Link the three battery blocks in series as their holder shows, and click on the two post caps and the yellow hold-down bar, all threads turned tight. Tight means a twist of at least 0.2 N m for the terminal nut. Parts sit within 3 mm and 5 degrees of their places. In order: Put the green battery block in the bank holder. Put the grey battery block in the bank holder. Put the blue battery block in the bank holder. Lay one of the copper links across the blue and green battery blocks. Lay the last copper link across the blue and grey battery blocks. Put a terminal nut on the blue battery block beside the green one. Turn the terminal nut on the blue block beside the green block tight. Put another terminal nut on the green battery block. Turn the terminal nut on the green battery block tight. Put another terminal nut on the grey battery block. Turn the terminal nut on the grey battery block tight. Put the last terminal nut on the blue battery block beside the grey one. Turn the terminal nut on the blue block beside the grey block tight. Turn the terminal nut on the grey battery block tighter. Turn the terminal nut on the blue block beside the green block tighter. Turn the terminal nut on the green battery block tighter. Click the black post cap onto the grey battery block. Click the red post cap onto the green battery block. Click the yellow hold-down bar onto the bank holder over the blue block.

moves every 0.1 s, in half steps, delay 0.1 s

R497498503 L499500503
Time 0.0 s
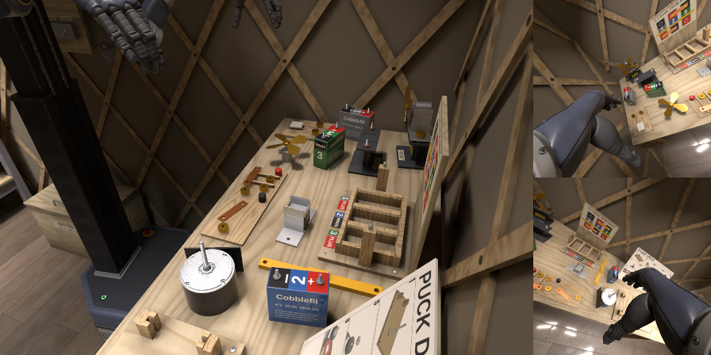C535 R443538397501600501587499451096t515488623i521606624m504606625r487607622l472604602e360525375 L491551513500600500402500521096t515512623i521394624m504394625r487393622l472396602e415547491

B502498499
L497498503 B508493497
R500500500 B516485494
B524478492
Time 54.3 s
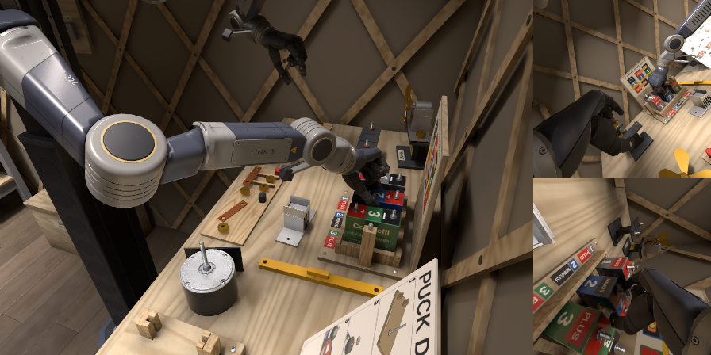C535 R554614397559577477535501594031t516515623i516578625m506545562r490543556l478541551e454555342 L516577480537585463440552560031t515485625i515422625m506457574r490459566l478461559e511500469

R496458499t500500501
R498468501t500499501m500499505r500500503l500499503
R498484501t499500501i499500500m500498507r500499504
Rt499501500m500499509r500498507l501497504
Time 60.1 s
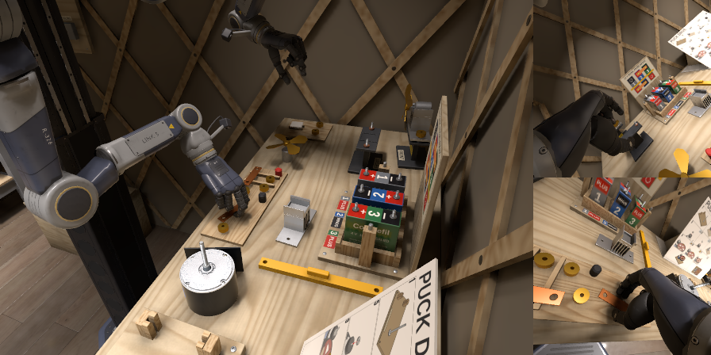C535 R473637417500600501575500434026t515526624i524567625m506567625r490540567l478539559e407589370 L516577480537585463440552560031t515485625i515422625m506457574r490459566l478461559e511500469

Ri500496500m500496500
Rt500505500i500496500m500496500
Rt500505500i500496500m500496500
Rt500506500i500496500m500496500
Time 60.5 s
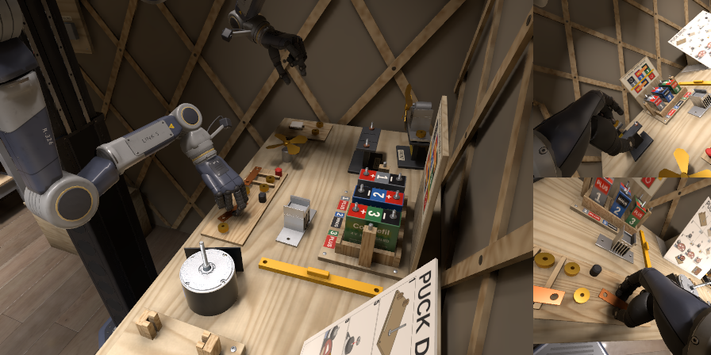C535 R473637417500600501575500434016t515530625i524562625m506561625r490540567l478539559e407589370 L516577480537585463440552560031t515485625i515422625m506457574r490459566l478461559e511500468

Rt500507499i500496500m500496500
Rt500502499i500495500m501500500
Rt501505498i500499499m500499499r500500499
Rt501510497i499498498m500497498r500500498l501500499
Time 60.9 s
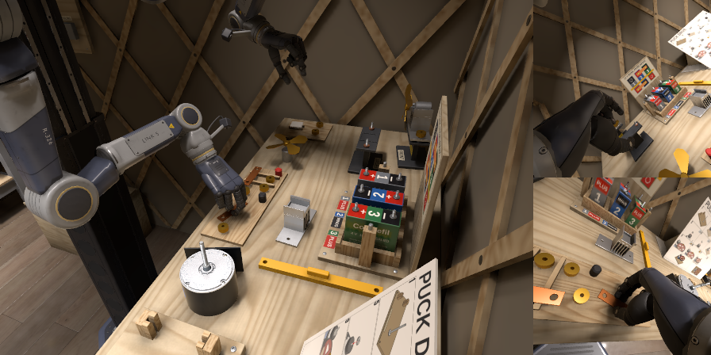C535 R473637417500600501575500434013t515531625i524559626m506560625r490540566l478539559e407589370 L516577480537585463440552560031t515485625i515422625m506457574r490459566l478461559e511500468

Ri499499499r500500497l501500497
Rr500500497
Ri500499500r500500497l500500498
Rt501506498i500498499r500500497l500501498
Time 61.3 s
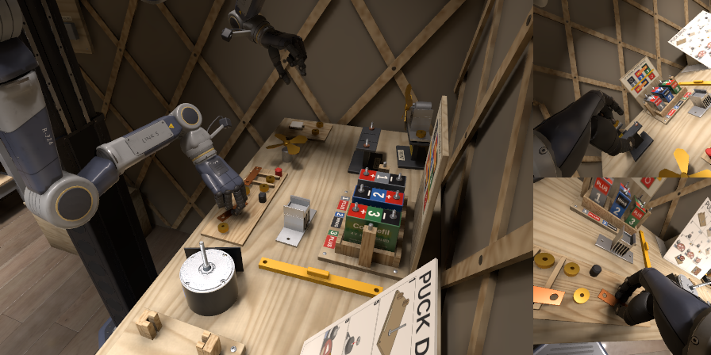C535 R473636417501600501575500434007t515537623i523558625m506559624r490540562l479539556e407589370 L516577480537585463440552560031t515485625i515422625m506457574r490459566l478461559e511500468

Rt501507498m500497499r500500497l500501498
Rt501508498i500497499r500500497l500501498
Rt501509498m500496499l500501498
Rt501509497i499498500r500501498l500501498
R497498499r500501498l500501498
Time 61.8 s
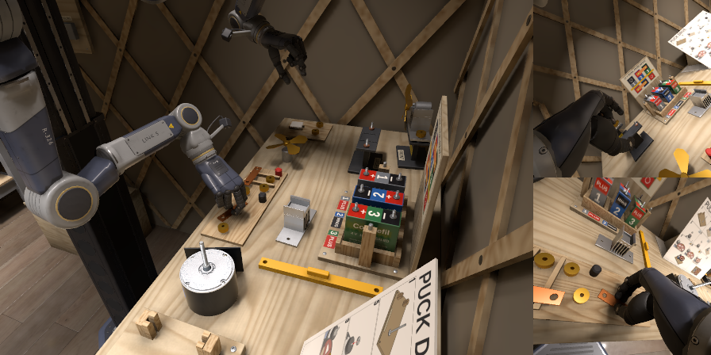C535 R473636417501600501575500434006t515537624i524557624m506559624r490540559l478541553e407589370 L516577480537585463440552560031t515485625i515422625m506457574r490459566l478461559e511500468

R497480499
R499456498t501509497r499501498l500501498
R509426495500498500500
R524406490499496498500r500501499e548492492
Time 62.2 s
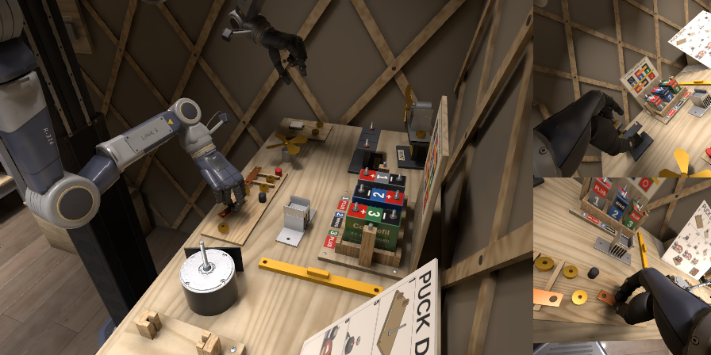C535 R474630417500600500576500434004t515539623i522555624m507560626r490541557l478542551e409589370 L516577480537585463440552560031t515485625i515422625m506457574r490459566l478461559e511500468

R550416480497494497500r500502499
R577438471496490495500
R594460465496488495500
R601474463496488495500
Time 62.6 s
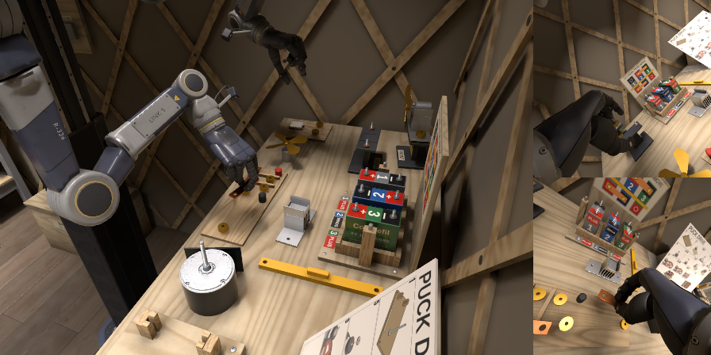C535 R487613412503600499579497439003t515539623i522555624m507561626r490543556l478542550e422586367 L516577480537585463440552560031t515485625i515422625m506457574r490459566l478461559e511500469

R601478463495488493500
R601480463497488491500e552474478
R601480463497488492500
R601480463497488492500
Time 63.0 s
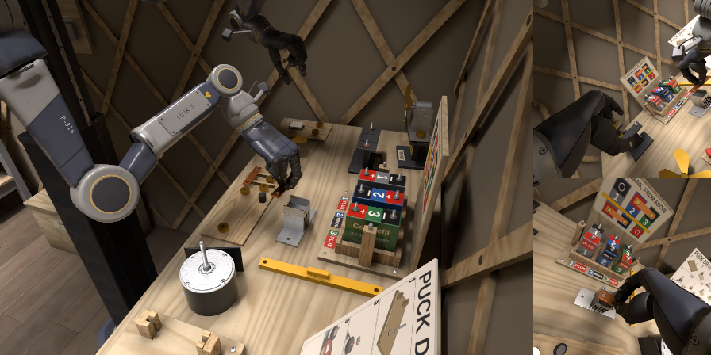C535 R511609403508600496584491447003t515539623i522555624m507561626r490543556l478542550e434580363 L516577480537585463440552560031t515485625i515422625m506457574r490459566l478461559e511500469

R601482463497488491500
R601482463497488491500
R601480463497486492500
R601480463497486492500e553456488
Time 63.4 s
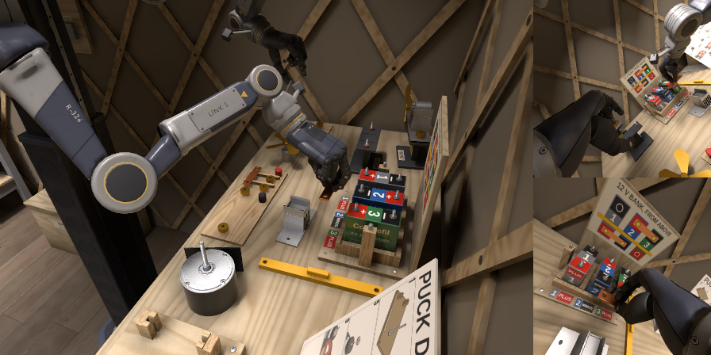C535 R534605395513599494588486455003t515539623i522555624m507561626r490543556l478542550e445573361 L516577480537585463440552560031t515485625i515422625m506457574r490459566l478461559e511500469

R600482464499488492500e552452491
R594484465499490492500e546454499
R567496475497492492500
R537508485498494494500
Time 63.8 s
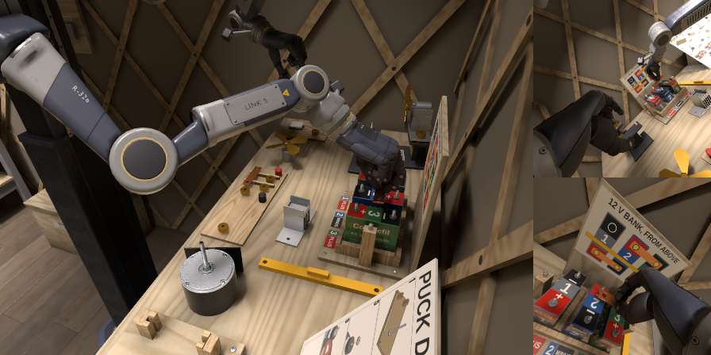C535 R556602387518598494591481464003t515539623i522555624m507561626r490543556l478542550e454564360 L516577480537585463440552560031t515485625i515422625m506457574r490459566l478461559e511500469

R513508495
R501502497
hold
hold
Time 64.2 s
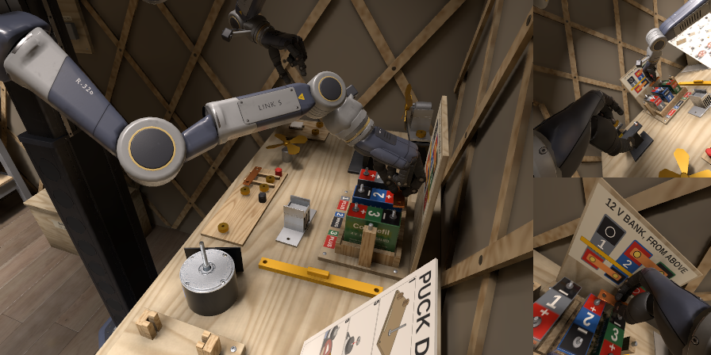C535 R560603386520598494592479466003t515539623i522555624m507561626r490543556l478542550e455563360 L516577480537585463440552560031t515485625i515422625m506457574r490459566l478461559e511500469

hold
R496500499
R496504499503500497500
R495508498506500494500
R494512496508498493500
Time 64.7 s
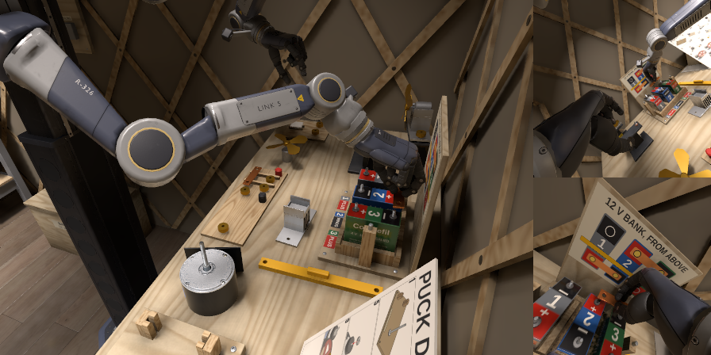C535 R560604386521598495591478465003t515539623i522555624m507561626r490543556l478542550e454564360 L516577480537585463440552560031t515485625i515422625m506457574r490459566l478461559e511500469

R495514498508498493500
R495518498504500494500
R496518499
R496518499
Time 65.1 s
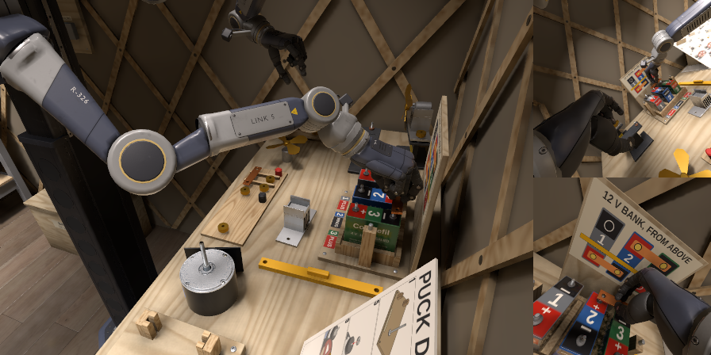C535 R559608386526597500590476465003t516539623i522555624m507561626r490543556l478542550e451567359 L516577480537585463440552560031t515485625i515422625m506457574r490459566l478461559e511500469

R497520499
R497522499
R497522497
hold
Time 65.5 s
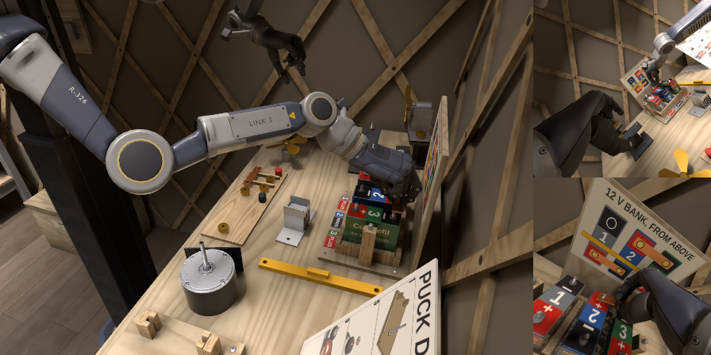C535 R559608386527596499590474465003t516541622i522555624m507563626r490543556l478542550e451567360 L515577480537585463440552560031t515485625i515422625m506457574r490459566l478461559e511500469

hold
hold
R496512495
R498504494
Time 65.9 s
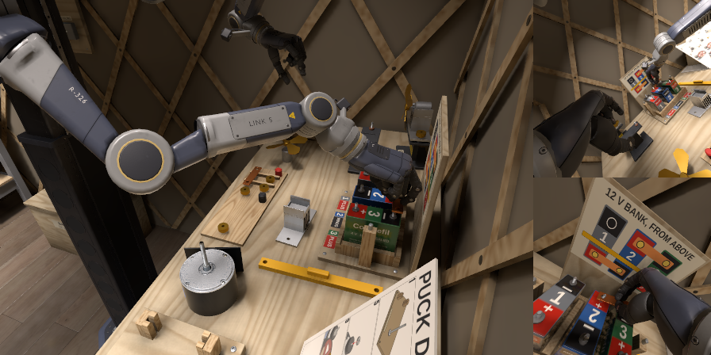C535 R559608386527596499590475465002t516541622i522555624m507563626r490543556l478542550e451567359 L515577480537585463440552560031t515485625i515422625m506457574r490459566l478461559e511500468

R499496496
R497486497
R497480497502500499500
R496478499
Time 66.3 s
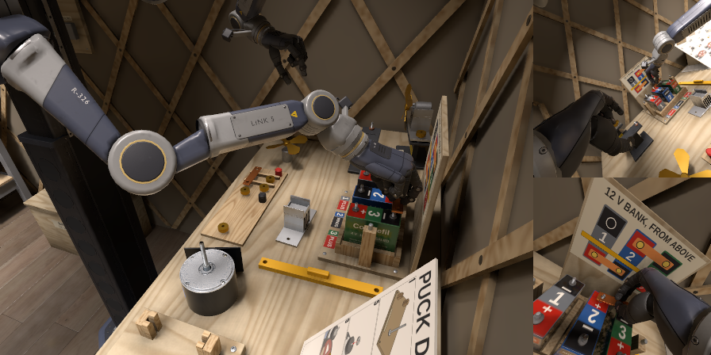C535 R560607386526597500590476465003t515540623i522555624m507561626r490543556l478542550e451567359 L516577480537585463440552560031t515485625i515422625m506457574r490459566l478461559e511500469

R495486498
hold
R497498499t500503499i500498499m499497499
Rt499494503i501501501m500500502r500497510l501497509
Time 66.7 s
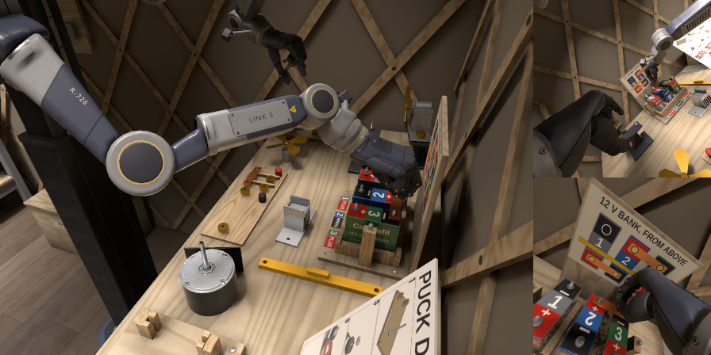C535 R559605386526597500590476465000t516544621i522556624m506555623r490543556l478542550e451567359 L516577480537585463440552560031t515485625i515422625m506457574r490459566l478461559e511500469

Rt499496503i501499501m500499502
Rm500498501r500498508
Rt500502501i500497500m500496500
R496492499t500503500i500496500
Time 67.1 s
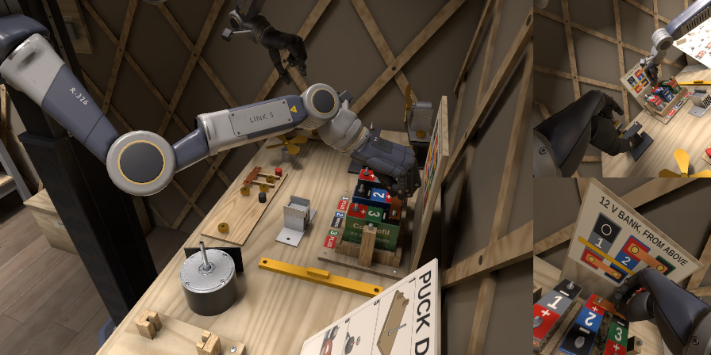C535 R559605386526597500590476465000t515540624i524555625m506553625r490540566l479539559e451567359 L516577480537585463440552560031t515485625i515422625m506457574r490459566l478461559e511500469

R496488499i500496500
Rt500504499i500499500m500498499
Rt501509497i499497499m500496498r500501498l500500498
Rt501508498i499498499r500500498l501500498
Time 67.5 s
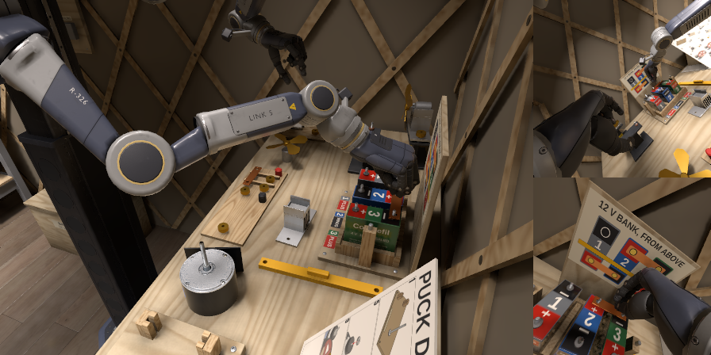C535 R559603386526597500590476465000t515543624i524552625m506551625r490540565l479539559e451567358 L516577480537585463440552560031t515485625i515422625m506457574r490459566l478461559e511500469

R486498509t500503498i500501499m500500499r500500498
R470498523501500502500t500493500i501508500m500508500r500499500l500500501
R449498541499500504500t500484500i502514500m500516500r500500502
R430498556500502506500t500482501i500514501m500516501l500500502
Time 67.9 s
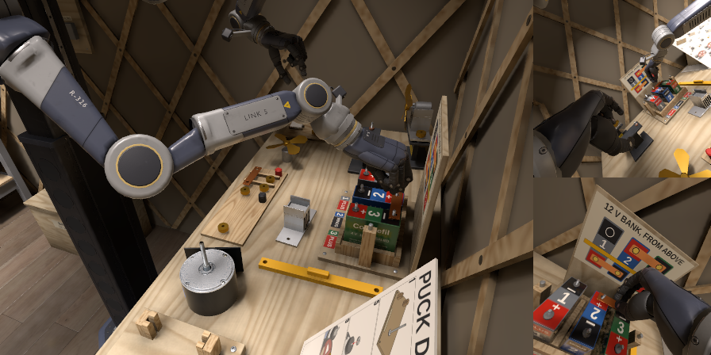C535 R553603391524597500591477465007t515537624i524560625m506559625r490540565l479539559e449569359 L516577480537585463440552560031t515485625i515422625m506457574r490459566l478461559e511500469

R421500565501502508500
R418498569499500509500i499504500
R417498571499500509500e488514519
R416500569499502509500e492510520
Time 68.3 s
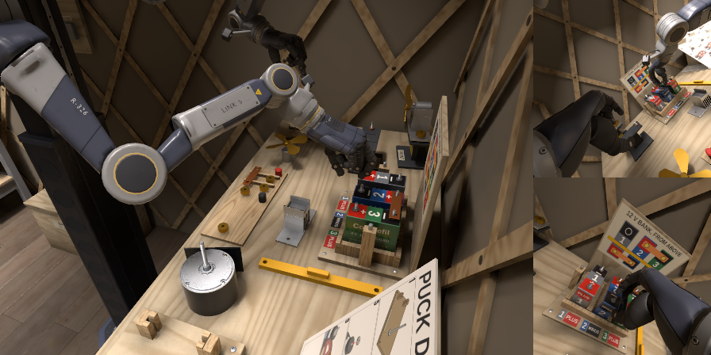C535 R536603407519598500592483464029t515525625i524569625m506569626r490540566l479539560e444574364 L516577480537585463440552560031t515485625i515422625m506457574r490459566l478461559e511500469

R418500569501502510500
R416500569501500510500
R416498569499500509500
R417500571499500509500
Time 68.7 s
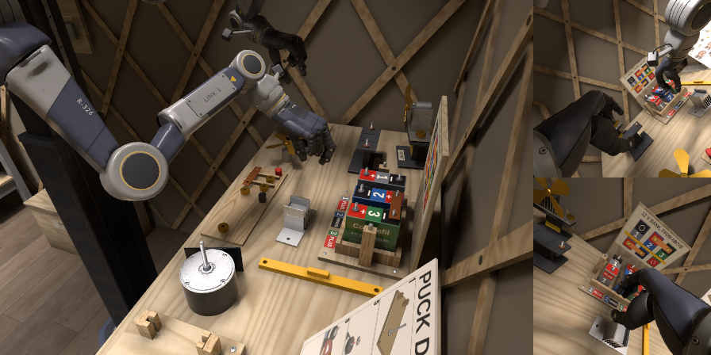C535 R517603422512599500592489463029t515524625i524569625m506569626r490540566l479539560e442577370 L516577480537585463440552560031t515485625i515422625m506457574r490459566l478461559e511500469

R419498570501502508500
R418500569501502508500e507496538
R418500569501500508500
R418502569499500509500
